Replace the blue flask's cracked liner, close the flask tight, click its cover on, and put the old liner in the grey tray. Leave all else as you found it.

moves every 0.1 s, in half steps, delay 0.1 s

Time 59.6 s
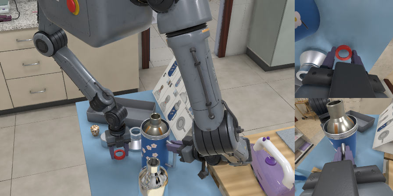C536 R517720473435543563570500572013e535631393 L466755495500600500404500473049e408636523

hold
L500512500
L498524499
L501524498
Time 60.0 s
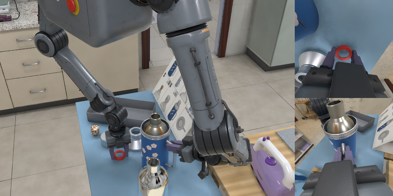C536 R517720473435543563570500572013e535631393 L466757495500600500404500473049e409636523

L500516500500500500515
L500508500
hold
hold
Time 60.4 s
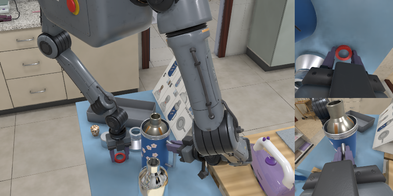C536 R517720473435543563570500572013e535631393 L466760495500600500404500473049e412637521

hold
hold
hold
hold
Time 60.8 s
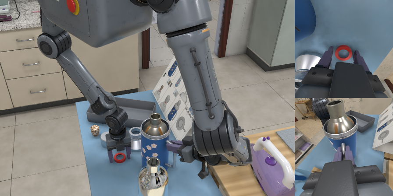C536 R517720473435543563570500572013e535631393 L466760495500600500404500473064e412637521

L498478499494502498500
L499454497488504497500
L499430497479506496500
L503412492473508494506
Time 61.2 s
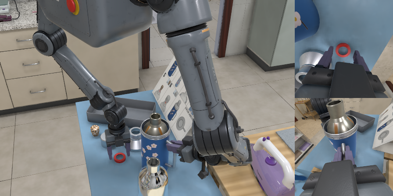C536 R517720473435543563570500572013e535631393 L466751494502600491403500476064e404634526

L502404494469510492500
L503400492467510492500
L504398493466510494500
L504398493467510495500
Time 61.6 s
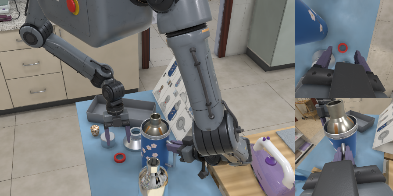C536 R517720473435543563570500572013e535631393 L466732492506595470402500482070e395630530

L509398494467510495500
L518398495466510497500
L527402499466510497500
L536404500465510499500e550498566
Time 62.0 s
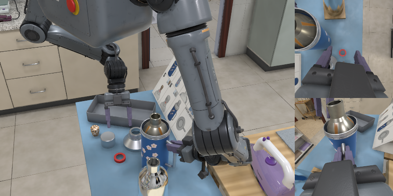C536 R517720473435543563570500572013e535631393 L469709491506585448401501489070e394628535

L549410501465512499500e571492589
L561418506467512500500e584488587
L570428506464510500500e596486575
L580440509464510500500e606484565
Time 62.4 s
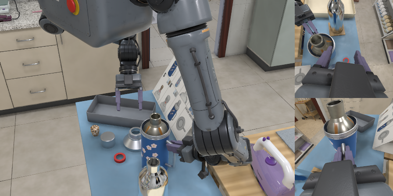C536 R517720473435543563570500572013e535631392 L481690492502570428400500497070e407627551

L586452511466510501500e614482553
L584464510468510501500e616478542
L568478509476508501500e597478528
L548488507483504501500e569480514
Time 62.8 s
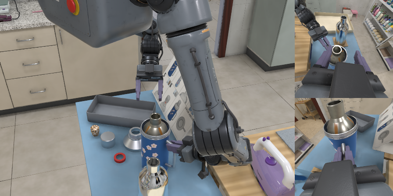C536 R517720473435543563570500572013e535632392 L499681494496550414400500504070e431623563

L524494504e536488507
Le509496504
L498500499500500500500
hold
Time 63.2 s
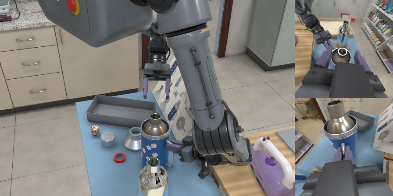C536 R517720473435543563570500572013e535631393 L503680494495545411400500506070e440620565

L500504500
L499516490e506500499
L498530477e513500499
L499548466e522502493
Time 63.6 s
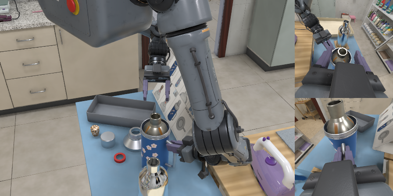C536 R517720473435543563570500572013e535631393 L503682493495545411400500506070e441620565

L499560458e525508483
L498556460e521516475
L496546466
L497534476
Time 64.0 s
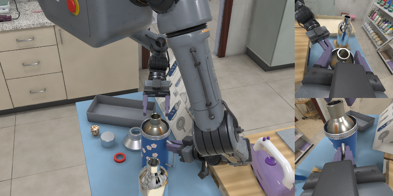C536 R517720473435543563570500572013e535632393 L503694484495545411400500506070e446622561

L498522484
L502512494
hold
hold
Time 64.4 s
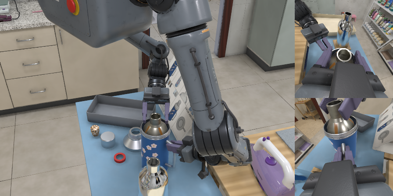C536 R517720473435543563570500572013e535632392 L503698481495545411400500506070e447624558

L499500502500500500460
L500500500500500500460
L500500500500500500460
hold
L500500500500500500468
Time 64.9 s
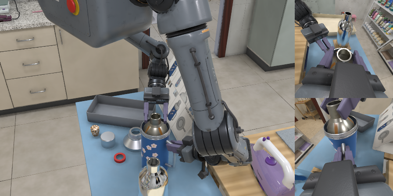C536 R517720473435543563570500572013e535632392 L503698481495545411400500506052e447624558

hold
hold
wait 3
L500476500
L500450500
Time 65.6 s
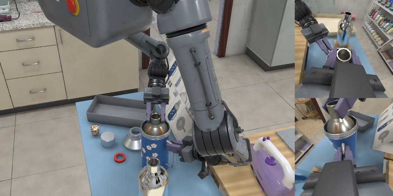C536 R517720473435543563570500572013e535632392 L502698481495545411400500506041e446623558

L500428500
L500416500
L502410501
L502412501
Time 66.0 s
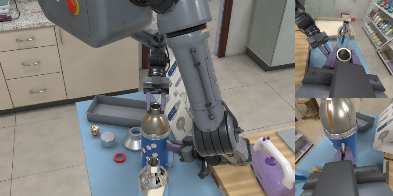C536 R517720473435543563570500572013e535632392 L502684481495546411400500506041e442621563

L500412500
R500500500500500500531 L500412500
L502412501e500468533
L500412500e503464535
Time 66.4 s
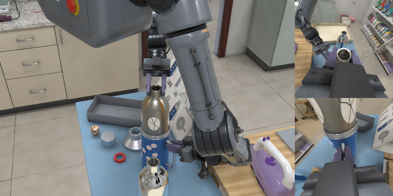C536 R517720473435543563570500572013e535632392 L502665481495546411400500506041e438618568

L500412500
L497418501500502500500
L492434509504508498500e516468527
L483454522508516496500e524450537
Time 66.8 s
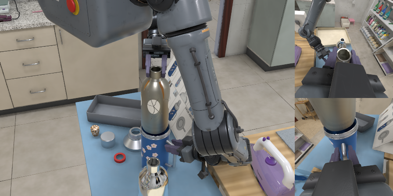C536 R517720473435543563570500572035e535631393 L502646482494546411400499506041e439611574

L470476538512524493500e524436544
R501498498 L458494549515528491500e521426545
R508482491 L454510556518530490500e515424543
R519464482 L454518559518530488500e515426536
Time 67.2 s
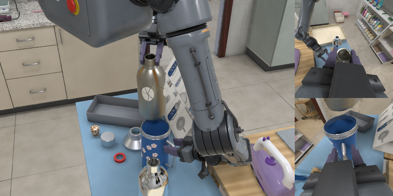C536 R517720473435543563570500572044e535631392 L496640489483554418403503522041e444598583

R530444469 L455522557518530488500e511430531
R535428461500498500526 L454522559518530488500e510432525
R532422452500496500500 L454524559516530487500e505434522
R523422446500494500500e520448429 L456524560515530484500e498444518
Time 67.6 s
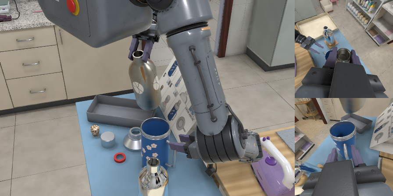C536 R523708467435543563569500572044e536626381 L485645502471566431411507545041e446583590

R508424436500494500500e523436424 L455526561515530484500e493448514
R498430430500494500500 L456526560514530483500e487454513
R484440422 L456528560512530482500e481462511
R469448420500496500500 L455530561512530482500e475468510
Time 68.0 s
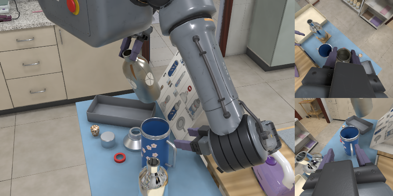C536 R525690451433545559566500575070e539610361 L474652517466578448427513567041e442569594

R458456418500494500500 L455530561513528480500e463472509
R453464419500494500500 L457532562512528479500e450482508
R446472422 L457534562510528478500e437494504
R445478428500496500500 L456534560507528478500e431492503
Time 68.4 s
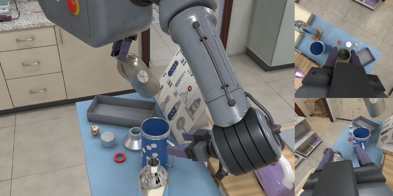C536 R517682435431545557564500577070e536598350 L466658529469586460443517580041e435566596

R454486443500496500500 L456538560505526477500e423498497
R469492463 L459540562505526474500e410502491
R483496482 L457542562505526474500
R494500494500498500500 L458546561503526473500
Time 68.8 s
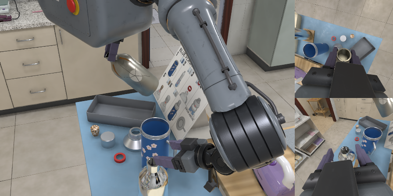C536 R507678422430546555562500579070e533587343 L455668544479593470467522592040e413565594

L460550560500526471500
L459554559499524473500
L458562556497524472500
L462566554495522471500
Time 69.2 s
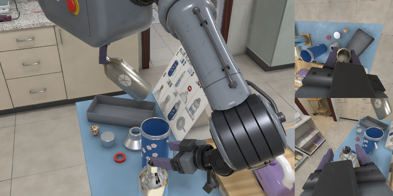C536 R507678422430546554561500579070e533587343 L447678555490595471488528595040e399565590

L464574551494520472500
L468582546493520471500
L477588535491516470500
L482592527490510472500
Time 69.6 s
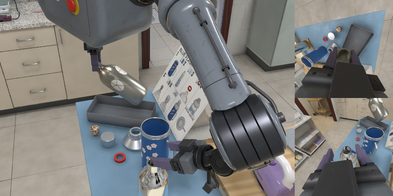C536 R507678422430546554561500579070e533587343 L438698567507593465512534593040e394570587

L493590514489502473500
L501584506489496476500
L504568501490494482500
L507550497493494486500
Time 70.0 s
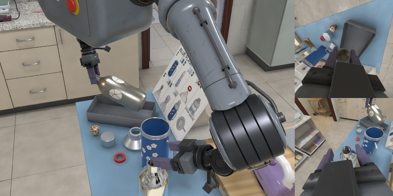C536 R507678422430546554561500579070e533587343 L436715570522588458519538590040e400580587

L506542499493494486500
L504540498493494488500
L504536498493496488500
L506532499495496489500
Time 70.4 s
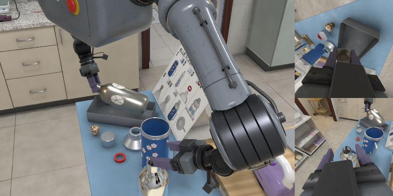C536 R507678422430546554561500579070e533587343 L437726569531584455518541589040e404591584

L502518501497498493500
L500504500
hold
hold
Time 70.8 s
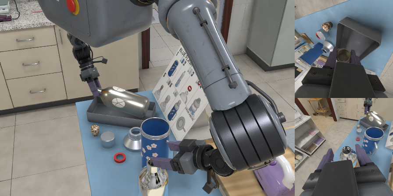C536 R507678422430546554561500579070e533587343 L437731569535581454519542589040e406597581

L497514498
L495532497499500494500
L496534495
L498528499
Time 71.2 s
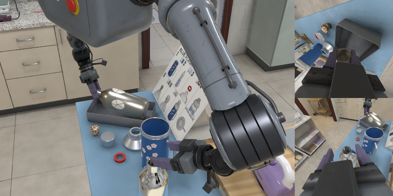C536 R507678422430546554561500579070e533587343 L437734569536581454519542589040e407601579

L501524503
L502520501
L502520501
L500518500
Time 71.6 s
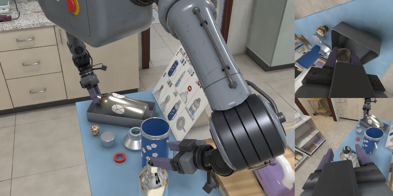C536 R507678422430546554561500579070e533587343 L437741569536581453520542588040e411609574

L498522499
L498524499
L502524501
L499524502
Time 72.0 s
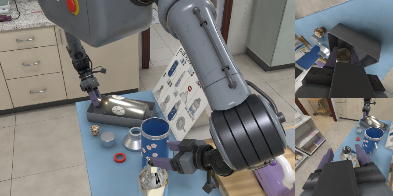C536 R507678422430546554561500579070e533587343 L437745568538579452521543588040e412614570

L501524503
L501522503
hold
hold
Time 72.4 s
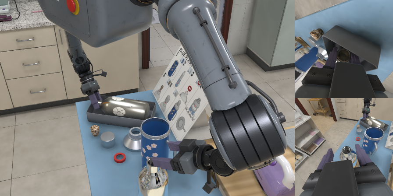C536 R507678422430546554561500579070e533587343 L437749569538579452521543588040e416620563

L501504503
hold
hold
L499504502501498506530
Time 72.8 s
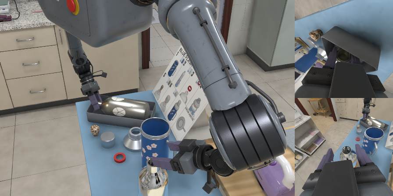C536 R507678422430546554561500579070e533587343 L437750568538580453521542588040e416621563

hold
hold
hold
hold
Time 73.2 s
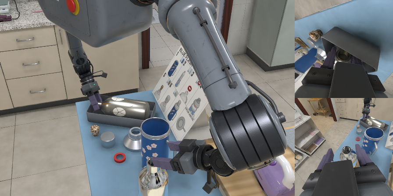C536 R507678422430546554561500579070e533587343 L437750569536580453520543588061e417621563

hold
hold
hold
hold
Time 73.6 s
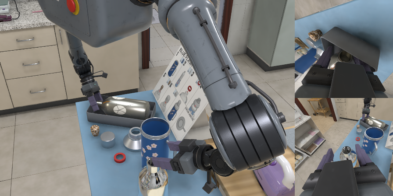C536 R507678422430546554561500579070e533587343 L437750569536581453519542588070e417621563

hold
hold
R496514507
R490532515
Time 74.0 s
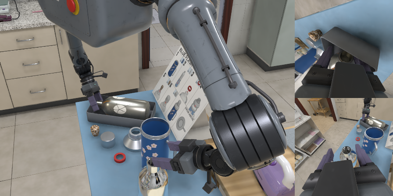C536 R507678422430546554561500579070e533587343 L437750569536581453519542588070e417621563

R480550523
R471560526
R469554525
R474544521500500500500
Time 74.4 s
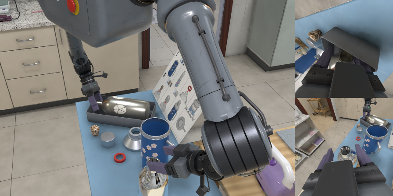C536 R503688426430545554561500579070e531597348 L437750569536581453519542588070e417621563

R481534514
R489522510
R495512504
hold
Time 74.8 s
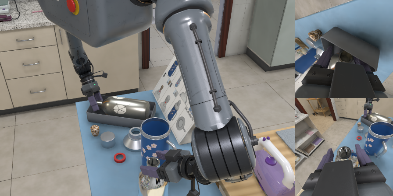C536 R498696430429545555561500579070e528604352 L437750569536581453519542588070e417621563

R500500500
R500498500500500500460
R500500500500500500460
R500500500500500500460
hold
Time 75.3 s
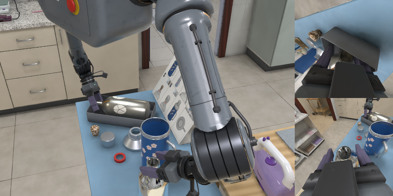C536 R498697430429545554561500579070e528604352 L437750569536581453519542588070e417621563

hold
R500500500500500500470
hold
hold
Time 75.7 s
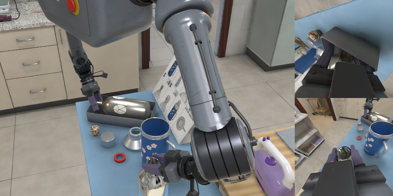C536 R498696430429545554561500579042e528604352 L437750569536581453519542588070e417621563

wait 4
R500482500 L498478511
R500462500 L495456523
R499450502 L491432539502496501500
R501444498 L492416538503490502497
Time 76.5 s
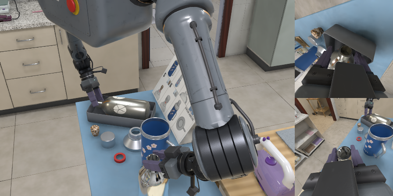C536 R498691430430546554561500579042e528602350 L436744572536581454519542589070e414615569

R500426500502494501500 L496410528505482503500
R497408501502486501500 L504416508507476507500
R499398504500482500500e532450485 L520430473509472508500
R499396516502482501500e534458491 L530442443509470508500
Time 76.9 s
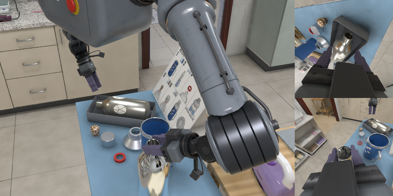C536 R498674430426546549556500583042e532591345 L436725577539585465503537593067e401592582

R498400532502482501500e540478505 L533460424508468510500
R500410550502482501500 L536476416508468510500
R503426562502482501500 L536488416506468509500
R503442569502484501500e528570549 L530496422505470511500
